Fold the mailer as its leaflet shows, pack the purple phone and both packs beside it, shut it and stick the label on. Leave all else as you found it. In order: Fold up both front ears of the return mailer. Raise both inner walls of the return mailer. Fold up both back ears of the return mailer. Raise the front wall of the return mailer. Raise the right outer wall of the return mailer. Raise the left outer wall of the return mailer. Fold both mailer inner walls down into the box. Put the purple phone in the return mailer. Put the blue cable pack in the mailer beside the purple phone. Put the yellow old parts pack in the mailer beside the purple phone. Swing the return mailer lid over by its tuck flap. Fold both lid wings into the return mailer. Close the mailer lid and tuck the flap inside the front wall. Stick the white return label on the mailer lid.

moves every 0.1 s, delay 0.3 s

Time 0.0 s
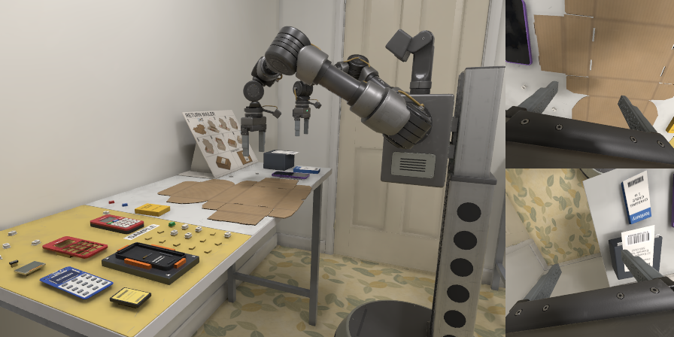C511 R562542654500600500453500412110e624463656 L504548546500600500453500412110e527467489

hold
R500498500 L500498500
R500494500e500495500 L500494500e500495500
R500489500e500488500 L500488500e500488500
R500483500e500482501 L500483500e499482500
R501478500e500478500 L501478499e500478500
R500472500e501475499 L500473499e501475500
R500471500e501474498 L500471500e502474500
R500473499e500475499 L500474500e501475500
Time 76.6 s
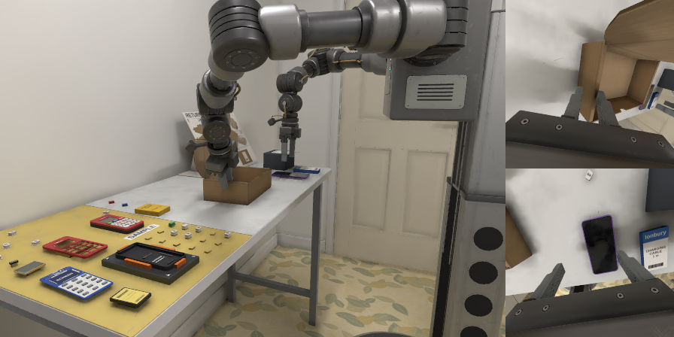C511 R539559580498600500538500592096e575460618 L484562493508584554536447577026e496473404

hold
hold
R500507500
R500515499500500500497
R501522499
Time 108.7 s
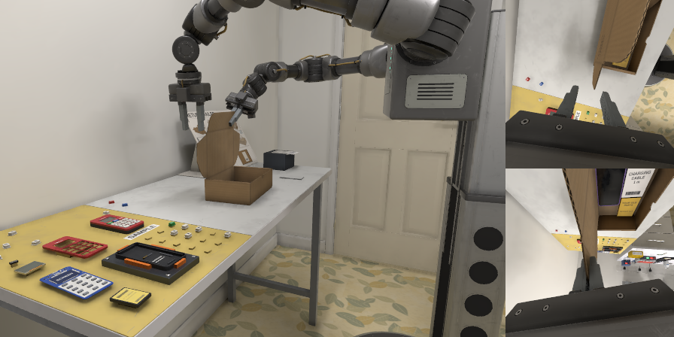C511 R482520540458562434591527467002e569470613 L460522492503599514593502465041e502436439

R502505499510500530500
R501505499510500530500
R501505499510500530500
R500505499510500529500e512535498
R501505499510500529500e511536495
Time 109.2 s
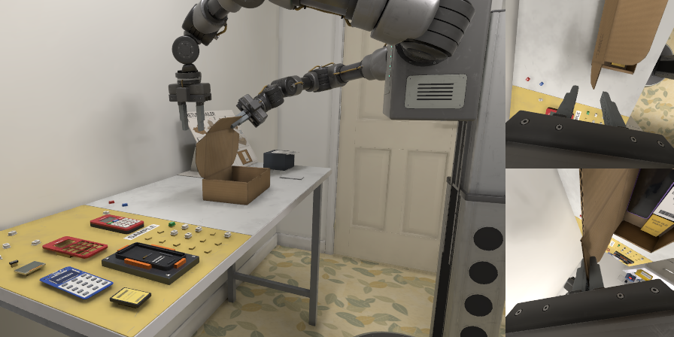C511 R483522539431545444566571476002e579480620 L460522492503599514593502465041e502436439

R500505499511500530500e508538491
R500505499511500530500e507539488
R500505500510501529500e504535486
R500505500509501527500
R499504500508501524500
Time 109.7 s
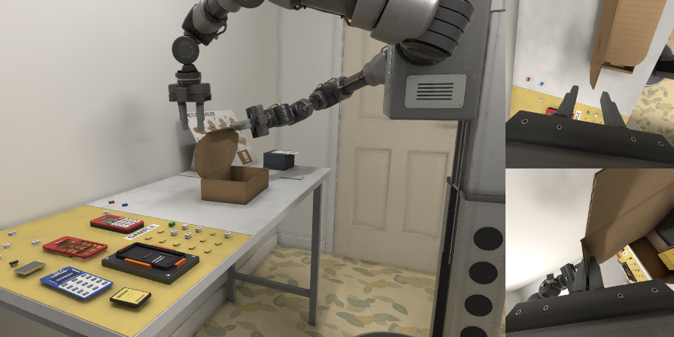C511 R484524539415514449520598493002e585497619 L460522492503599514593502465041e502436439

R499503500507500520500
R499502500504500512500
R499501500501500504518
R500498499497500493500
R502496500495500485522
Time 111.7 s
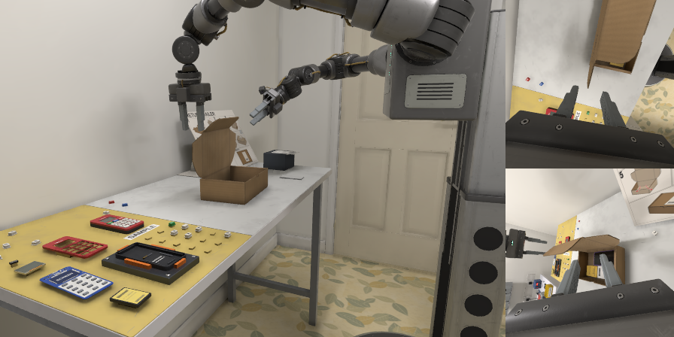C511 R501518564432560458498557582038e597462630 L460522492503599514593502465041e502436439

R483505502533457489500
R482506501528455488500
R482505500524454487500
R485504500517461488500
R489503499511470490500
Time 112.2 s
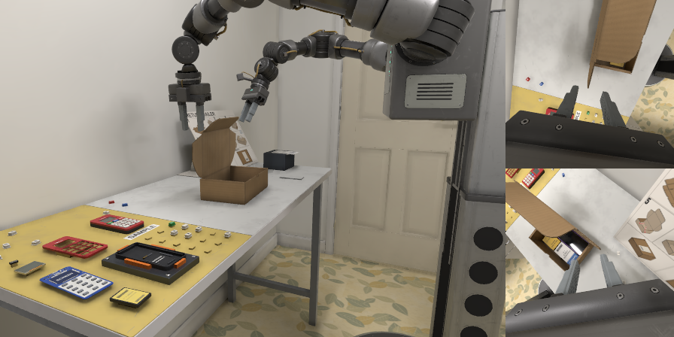C511 R494520567465590473442502582039e573442612 L460522492503599514593502465041e502436439

R495502500506483494500
hold
hold
R500500501500500501500
hold
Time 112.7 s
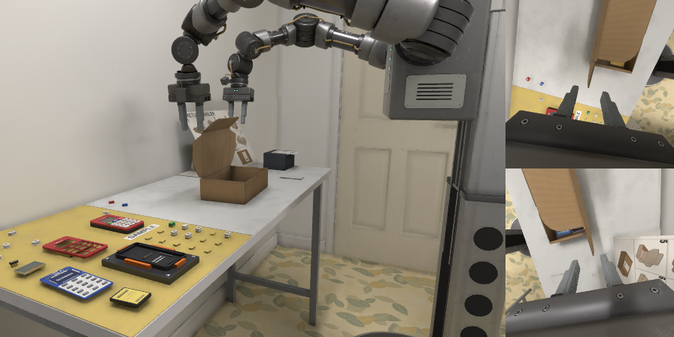C511 R487522567495599487407500536039e553435585 L459522492503599514593502465041e502436439

hold
R499509498500500501497 L500509500500500501494
R498518498501500502491 L500519501501499501488
R497527498501500502500 L500527503501499501500
R496529497501499502497 L500528504500499501490
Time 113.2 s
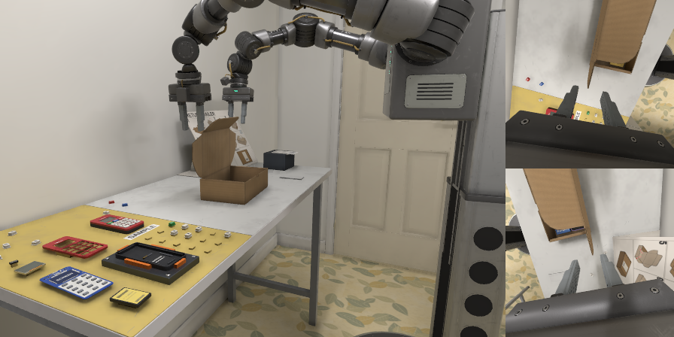C511 R487522568494599487406499535039e553435585 L459522492503599514593502465041e502436439

R497525496 L500525503500500501500
R498518497500500501500 L501518502
R500509499 L500509501
hold
R501500500
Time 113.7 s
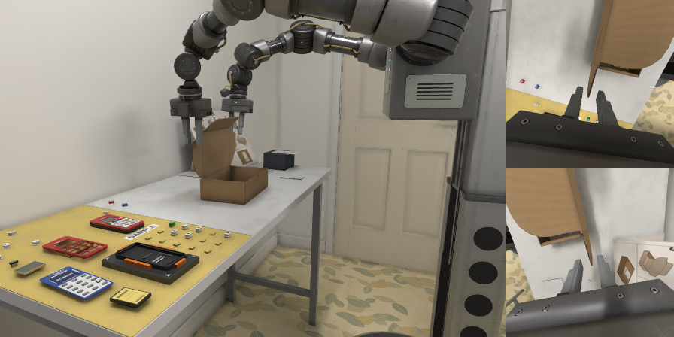C511 R486533566492599488406496534027e551441585 L459533493502599514594503466026e500443439

R500500500500500500474 L501500500500500500474
hold
hold
hold
L500499500
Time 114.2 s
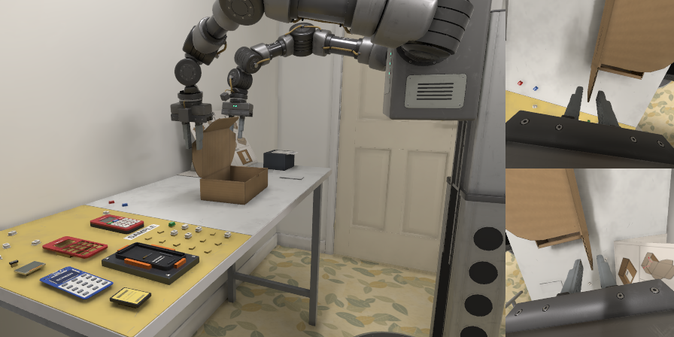C511 R486535566491599488406496534027e550443586 L460535494501599515594504465026e500445439

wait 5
L500498500
hold
hold
hold
R503500498500507500500 L503499499500492500500
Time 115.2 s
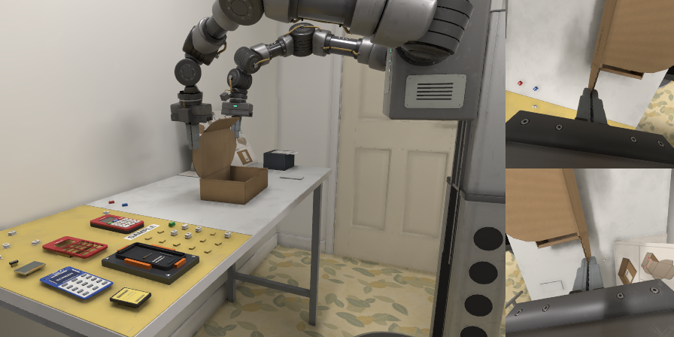C511 R486535566491599488406496534002e550443586 L459535494501599514594504465002e500445439

R506500497500515500500 L507500499501484500500
R510500494500524500500 L511500498501476500500
R512500492499530501500 L515500499502470500500
R513500490499535501500 L517500500502465500500
R513501488498538502500 L518500502502462500500
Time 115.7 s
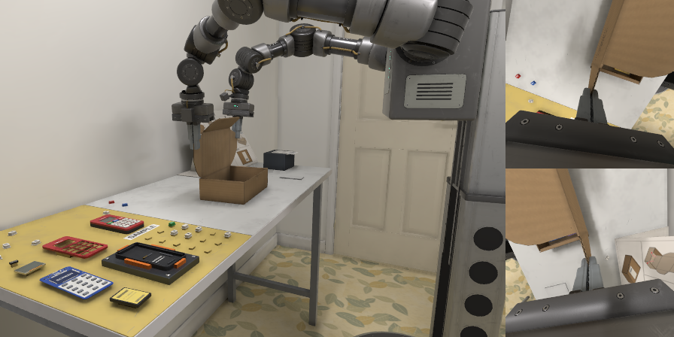C511 R487536565490599489411496546002e551443587 L461535493499599515598504478002e500444438

R511501486498539502500 L518501504503462500500
R510502484498539502500 L518501506503461501500
R508502483498538503500 L517501507504461501500
R507502482498538503500 L516501509504461501500
R505502482498538503500 L515502511504462501500
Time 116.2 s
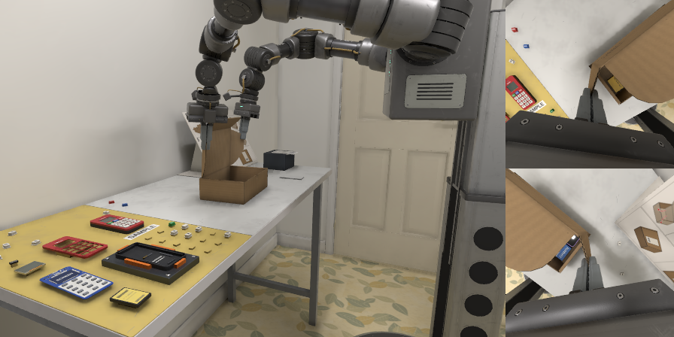C511 R493536560482598496454495588002e554446594 L469536494489598515593505537002e498446430

R503502483497538504500 L514502512505462501500
R501503483497537505500e489504483 L512502513505463502500
R501503485498533506500 L511503512506467503500
R505506489500522510500 L511505506506479507500e501503508
R510509492503509514500 L512508499507491512500
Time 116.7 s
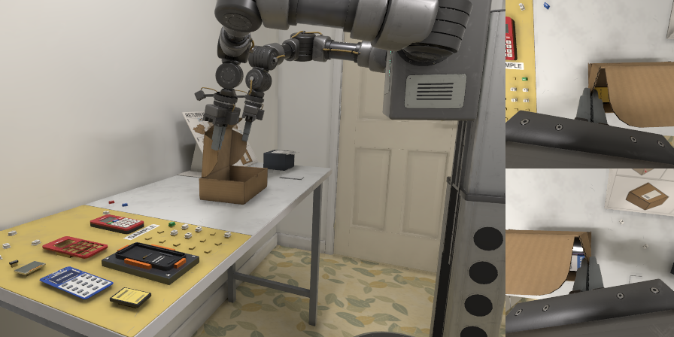C511 R495537552476597506516498599002e551449590 L476537499478597511551502586002e498450433

R513512494506502517500 L513511495506498517500
R514514495507500518500 L514513495506499518500
R514516495507500518500e491508485 L514515495506500518500e502507512
R513517496506500517500e488504476 L512516496506500517500e504504519
R511517497506500515500e486506471 L510515496505500515500e506505526
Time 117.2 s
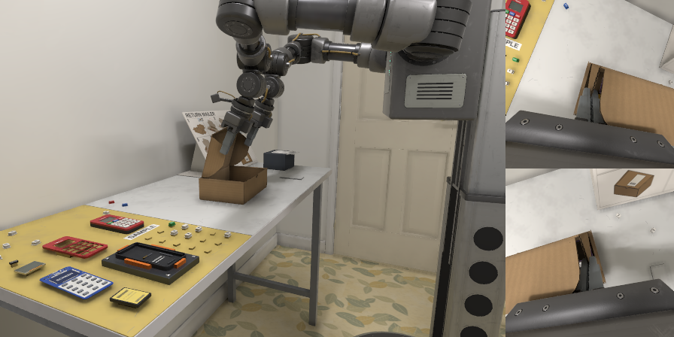C511 R498540547458589516541502591002e549451586 L481540500457589514528498596002e498453436

R510516497505500512500e486509469 L509515497504500512500
R508515497503500509500e488508471 L508514497503500509500
R506514498502500505500e491506476 L506513498502500505500e505508517
R504510499e496505490 L504509499
Re500502500
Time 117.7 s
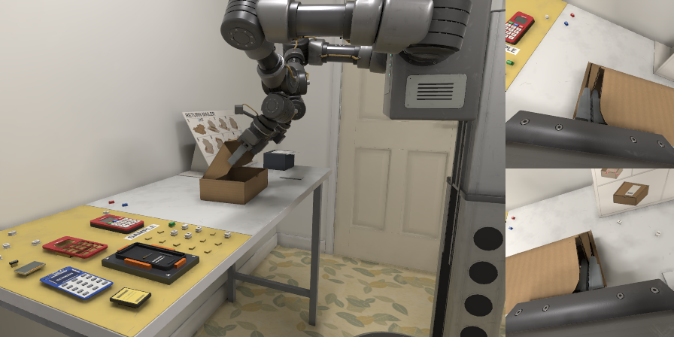C511 R504547545436573524539504592002e543455576 L486547498435573523529496596002e499457445

hold
R502505500
hold
R503505501501497496518
R504506503505492495500
R510503504506491494500
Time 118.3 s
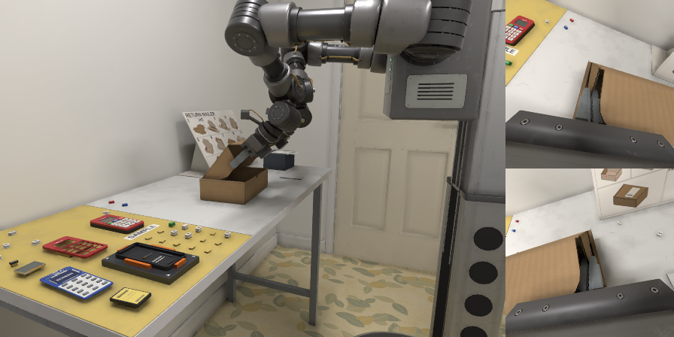C511 R505549545432569526539505592002e540457568 L487549498431568524530496595002e501459451

R517492503e501484497
R523479502495502496505e505467501
R526467500483511493500
R521462502473520489506
R512462503465528485500
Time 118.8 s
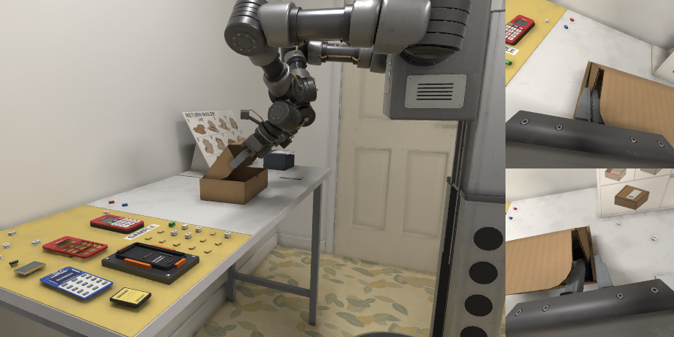C511 R508549546433570524531497595020e541455569 L487549498432569524529496595002e501459451

R502466501463533481508
R494471496465537479500
R486479488472541477508
R479489480479543474500e489499484
R473498474486545471508e472506460
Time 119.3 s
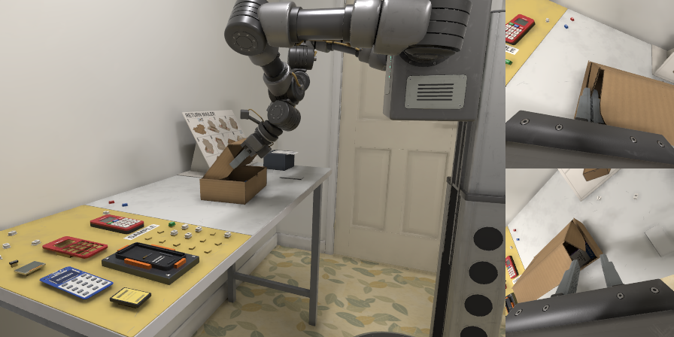C511 R517532547458590506568527568039e555438591 L487549498432569524529496596002e501459451

R470503470492545471500e464512443
R474509471497542472506e464517434
R479517474500536474500e468523431
R487521482501525481500e477524444 L500504497498503498518
R494520490500513490500e488519470 L500505495494508499500
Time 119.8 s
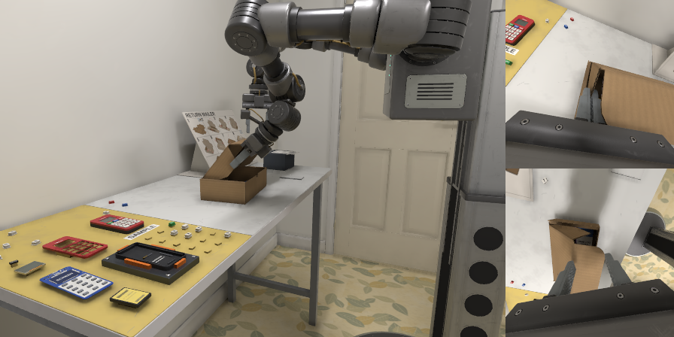C511 R507528538497600496600503503055e550438582 L488549498432569524529496596002e501459452

R499514497 L504502490493509499500
L510492486497505498500
L511487481505498490507
R501502502500499500500 L506487477514490478500
R500502500 L499490474521484468507
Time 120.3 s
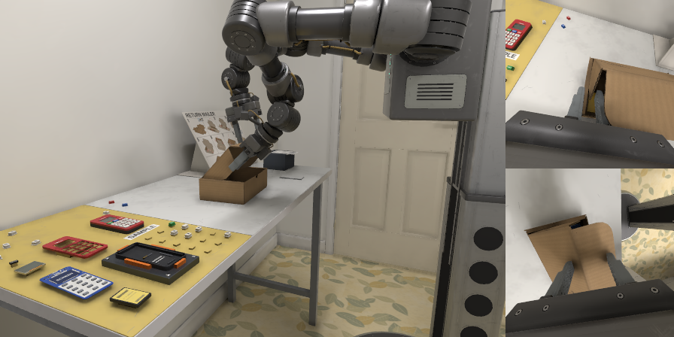C511 R501536530522597492591476466061e540447560 L488550495434571525538502593020e500459449

L493492475524480461500
L489496479524476456513
L487499489521471455500e508514435
L487504499516466456521e506514468
L486509511509463459500e499514500
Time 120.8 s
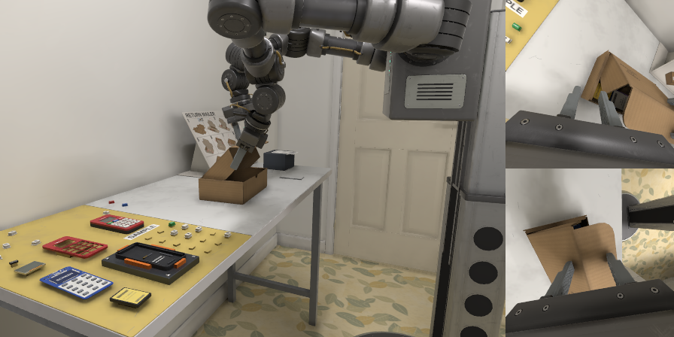C511 R501537530523597492591476467061e540448560 L489545484462586535509466594041e496457413

L486515519504461462528
L486516526499461466500
L489520525496463469518
L490515522495469475500
L493511516496476481500
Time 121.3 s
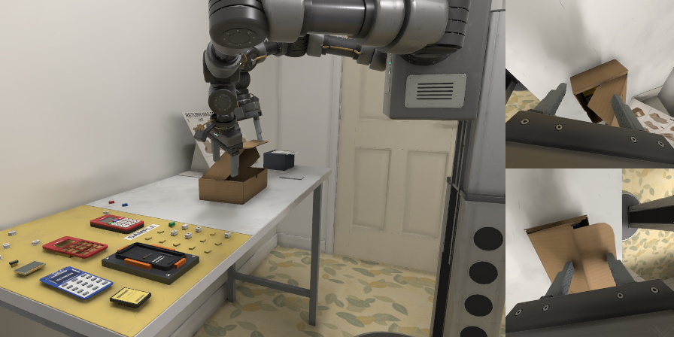C511 R501537530522597492591476467061e540447560 L482549487501591542433469567089e497464399

L496505509498487490500
hold
L500500500500500500500
hold
hold
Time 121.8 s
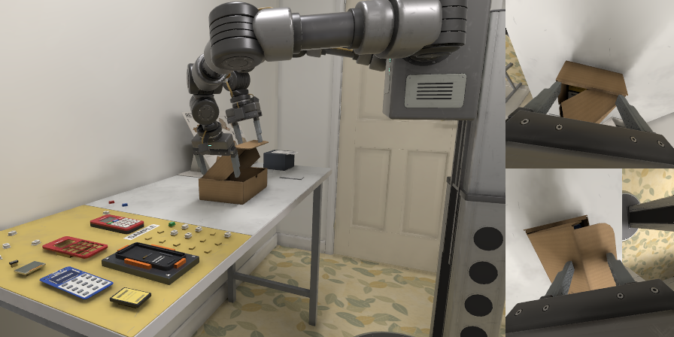C511 R501537530522597492591476467061e540447560 L479555495515591540406500534100e495472414

R500500501500500501500 L500502501
R500501501501501502500 L499506503
R500501501501501503500 L499511504
R499501501501500504500 L498514505500501500500
R499501501501500504500 L498514503
R499501501502501504500 L499512502
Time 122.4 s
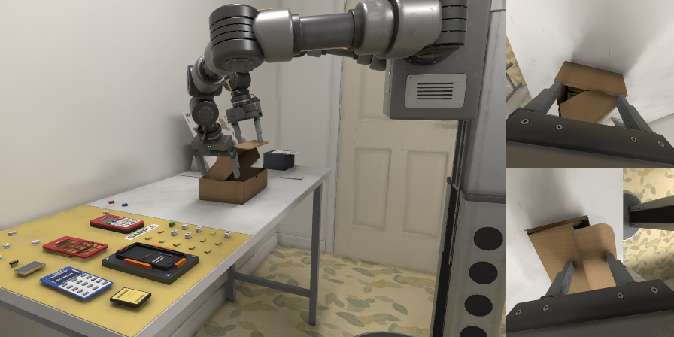C511 R501537530521598492591478466061e540447561 L478557495515591540406500535100e495472415

R500505501503501507500 L500509500
R501510500505500513500
R501514500506500517500
R500516500507500518500
R498515501506500516500
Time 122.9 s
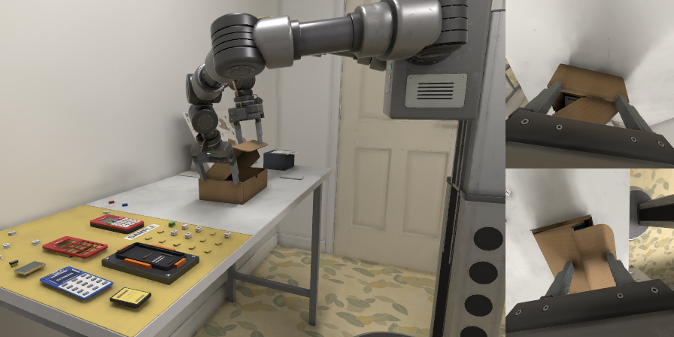C511 R501538530514599495592485465060e541447565 L478561497515590540406500535100e496476418

R497516501505500513500
R496515501503500510500
R495515502502500507500
R493513502502500504500
R493511503502500503500
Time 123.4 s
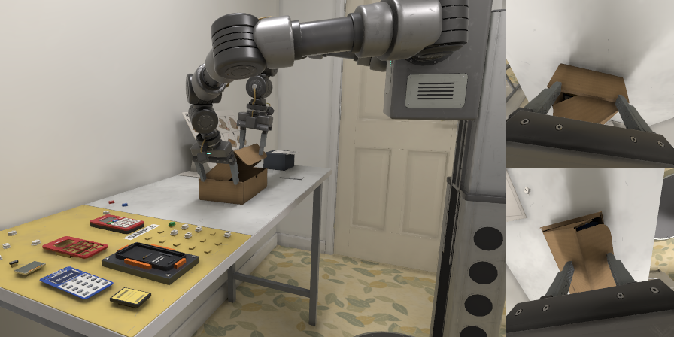C511 R501545530486599505592515465061e542449571 L478561497515590540406500535100e496476418

R494510502501500503500
R496510501501500504500
R498510501502500505500
R499509501503500506500
R500509500503500507500
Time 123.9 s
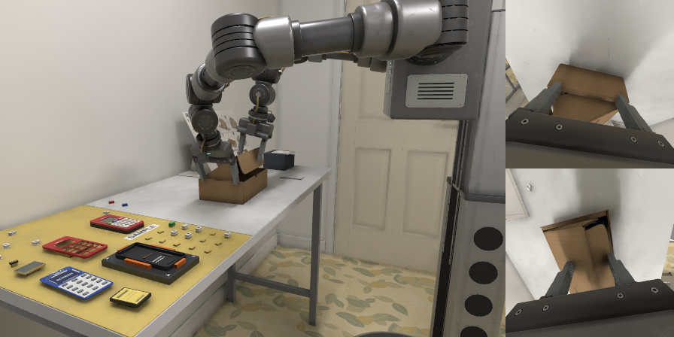C511 R499550531479597508591522465061e542452571 L478561497515590540406500535100e496476418

R500509500503500508497
R501509499503500509500
R503509499504500509500e497504491
R507507497501500502500e498502494
R513504495497499492500e501497502
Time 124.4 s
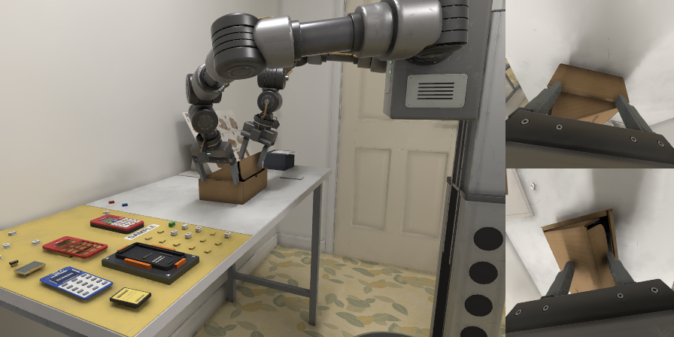C511 R500554531468594512588535466059e541455570 L478561497515590540406500535100e496476418

R515503494494500485500e502498506
R514504495494500484500e502501507
R510507496496500487500
R507510498497500491500
R504514498498500495500
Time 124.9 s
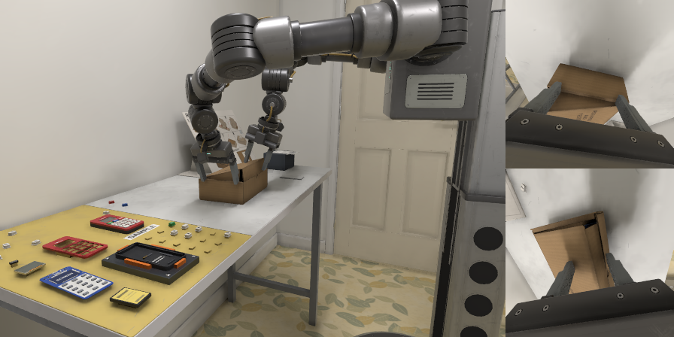C511 R505556529473596510590529466058e541455569 L478561497515590540407500536100e496476418

R503516499
R501513500
R500508500500500500503
hold
hold
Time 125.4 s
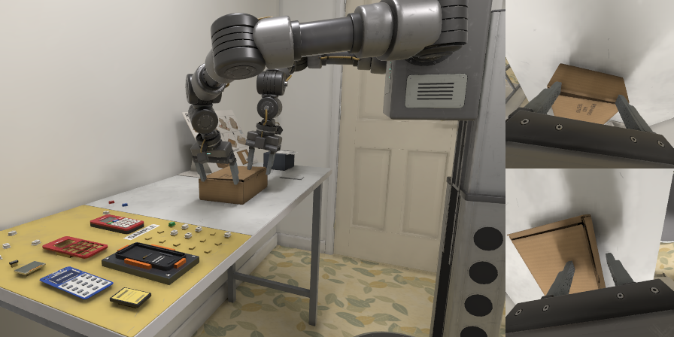C511 R508561528483598506592518465058e541459570 L478561497515590540407500536100e496476418

R499502501
hold
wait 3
R499489502498500501500 L500496496
R500477505496499503497 L499485492498500501491
R501467511489497510500 L500470484496500502500e498474487
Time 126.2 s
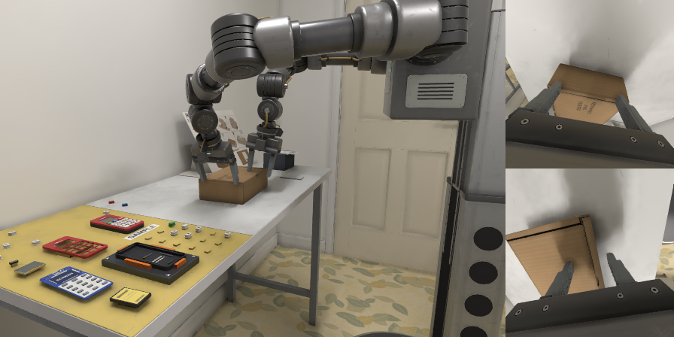C511 R508562528483598506592518465061e541461570 L478561497515590540407500536100e496476418

R505467517482494517500 L503462477495500502485e499466482
R508471524478492522500 L505465475494500502500e499471481
R509477528477491524500 L506475480495500502500e502479485
R511483536481490525500e582533588 L503487489e502490493
R515488546486491526495e595539579 L500496494498500500500e501495499
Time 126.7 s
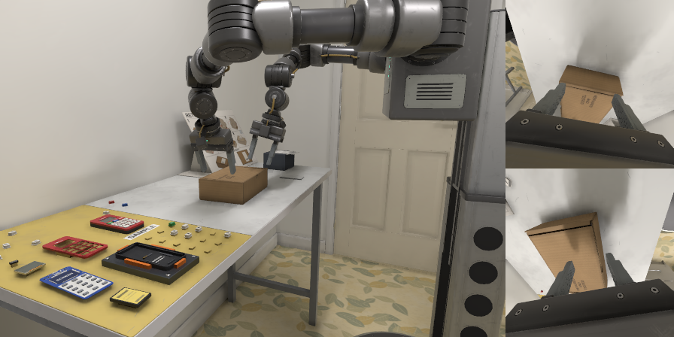C511 R509551532468594489591526467058e548455586 L478550489513592536406500535085e495468413

R520492554495493526500e596534562
R525499558501496523500
R525501559505499521500
R525503558506500519496
R524504558507500518500
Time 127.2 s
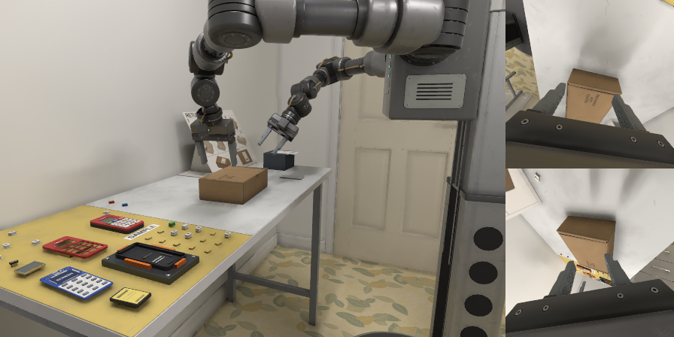C511 R516544553438569463578555471053e587469626 L479545485512594532407500535085e495462409

R525503558507500518497
R528503557508502518500
R532503554508504517500e551499500
R536504551508506514500
R539503548508508513496
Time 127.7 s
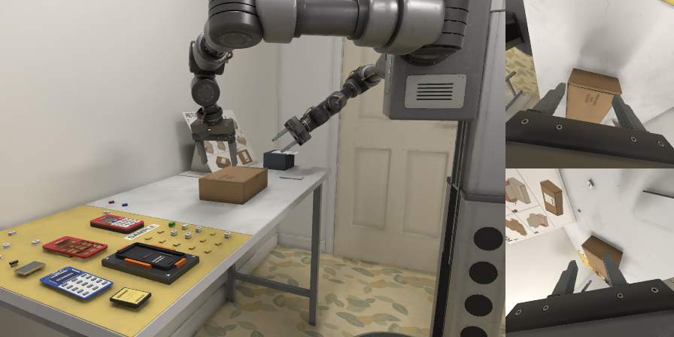C511 R528545581419550469557579478046e625478636 L479545485512594532407500536085e495462409

R542504546507510511500
R544506544507511510500
R542512543506511509500
R535519540505509508500
R524525533503506505500
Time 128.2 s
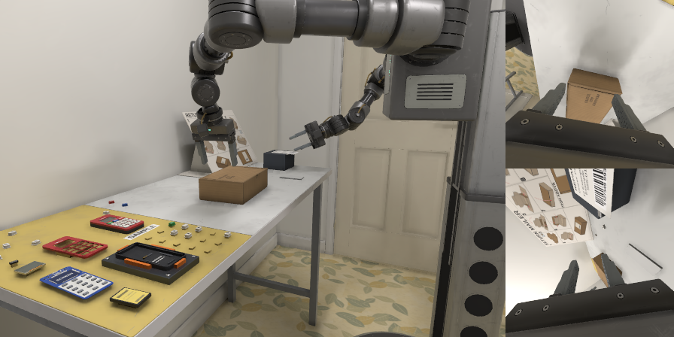C511 R547546605407534486536592484042e648477634 L479545485512594532407500536085e495462409

R511525521501503503497
R502517510500501501497
R500508503
hold
hold
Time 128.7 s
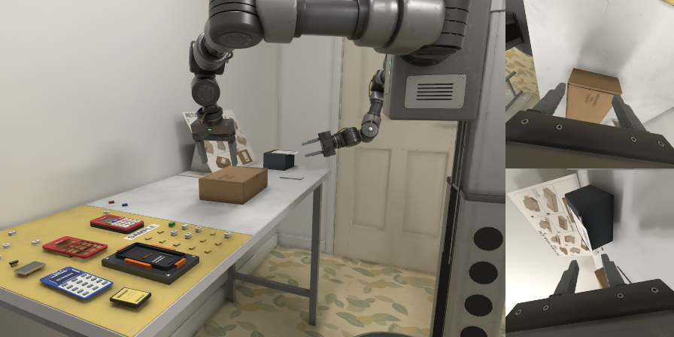C511 R560556621403526498526596487040e650481633 L479545485512594532407500535085e495462409

hold
hold
hold
hold
hold
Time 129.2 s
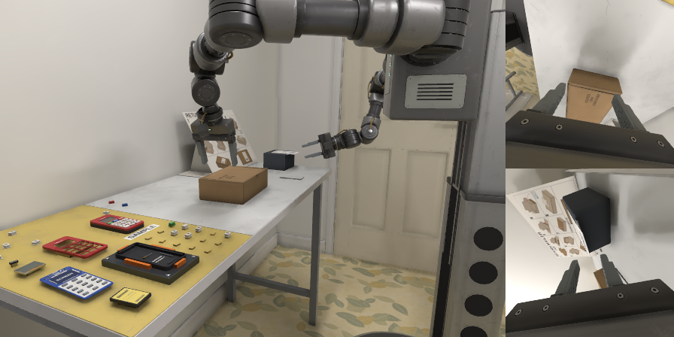C511 R560557621403526498526596487039e649483633 L479545485512594532407500536085e495462409

L500501500
hold
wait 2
R494501504500501500491
R487502507500501500478
R481504510
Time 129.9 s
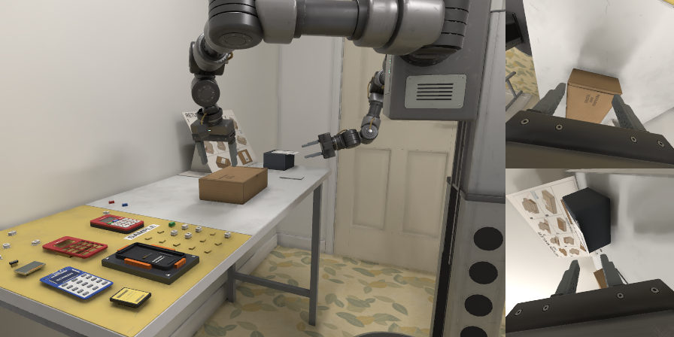C511 R560557621403526498526596487039e649483633 L479546485512594532407500536085e495463409

R480504510500500500491
R482501509
R487498507
R493497504
hold
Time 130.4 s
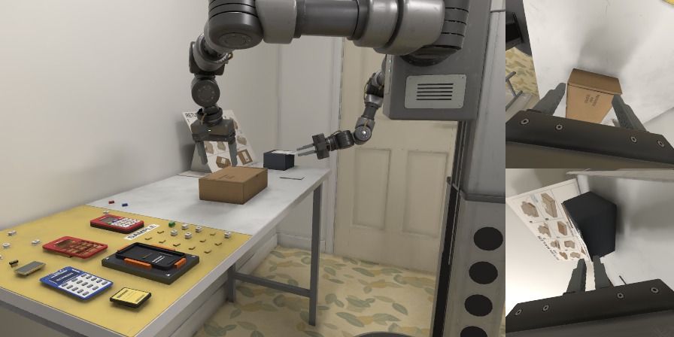C511 R553559625403526498526596486015e645485634 L479546485512594532407500536085e495463409

hold
R500500500500500500486
hold
hold
hold
hold
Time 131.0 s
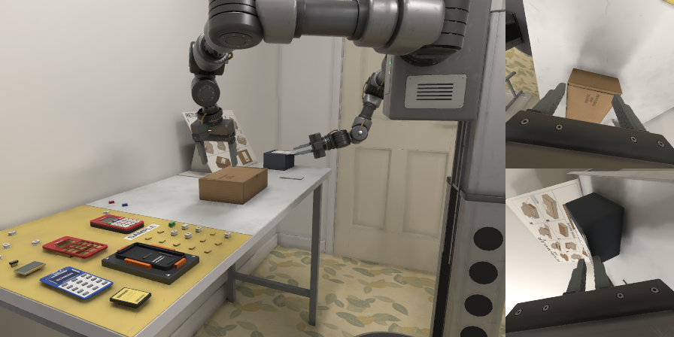C511 R550558627403526499526596486015e644485634 L479546485512594532407500536085e495463409

hold
hold
hold
R504493498
R506483495
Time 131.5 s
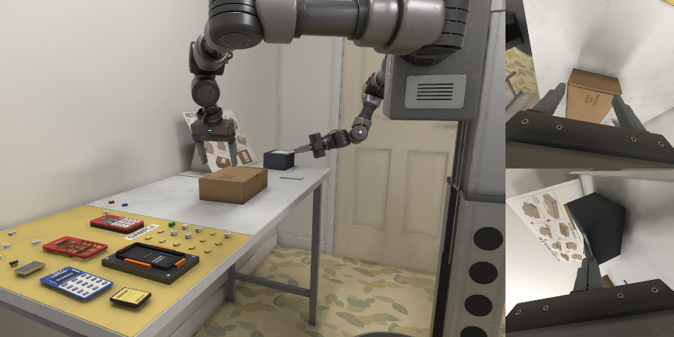C511 R550557627403525499525596487000e644485634 L479546485512594532407500536085e495463409

R507468488500499500500
R502459479
R489466465500498501500
R475482452500497501500
R465496446500496501500
R463501445501497502500
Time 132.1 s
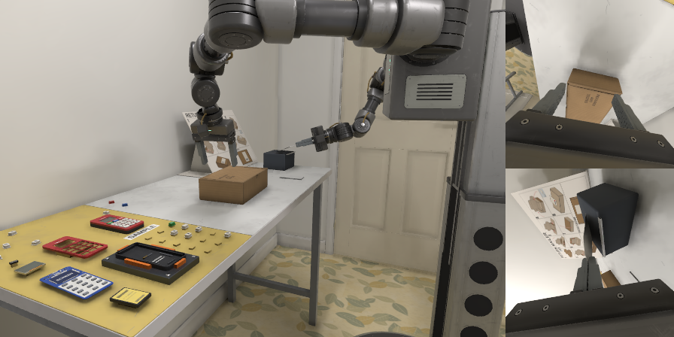C511 R552550624403526498526596487000e651478634 L479546486512594532407500536085e495463409

R464501444501497502500
R466500444501497502500
R465500444501497502500e451532492
R465501444500497502500e449533488
R463501444500497502500e447533483
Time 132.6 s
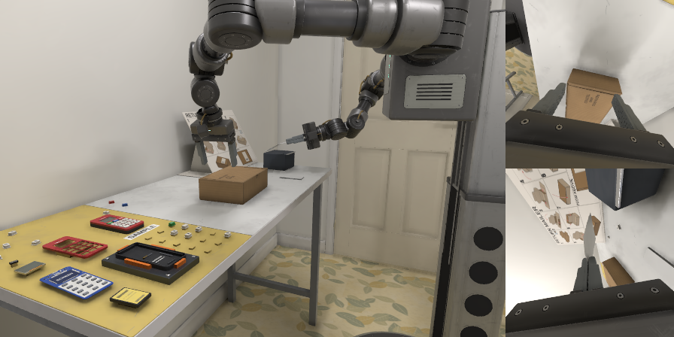C511 R538543600403524494524596488000e638486634 L479546485512594532407500535085e495463409

R464501444501497501500e449533479
R466501443501497501500e449533474
R468501442e450533470
R470502442e452533464
R471502441e454533459
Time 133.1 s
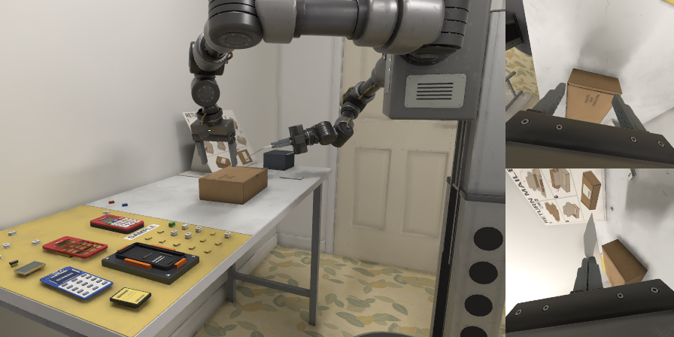C511 R521544573403521489522597490000e614502627 L479546485512594532407500536085e495463409

R472502441e456531455
R474502443e460527454
R478502451e468521459
R483501464e477514468
R491500480
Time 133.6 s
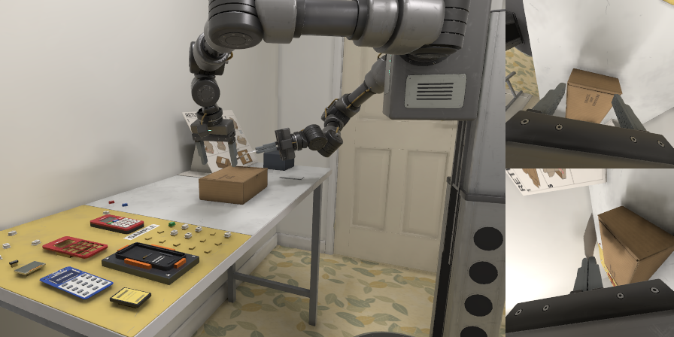C511 R504545542403520487521597492000e590518610 L479546485512594532407500536085e495463409

R497500492
hold
hold
hold
hold
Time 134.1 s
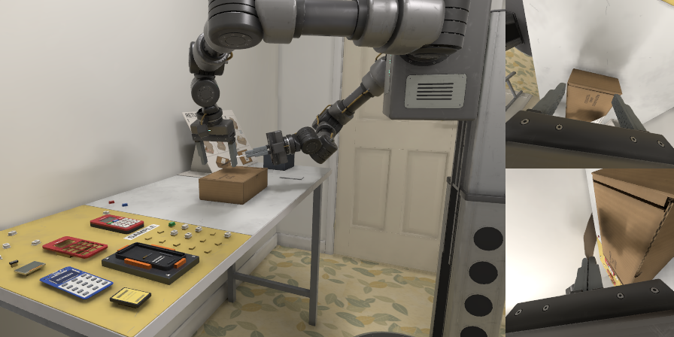C511 R497545526403520488521597492000e580525596 L479546485512594532407500536085e495463409

R502505499
R503510498
R504513497
R503512498
R502512499499500499500
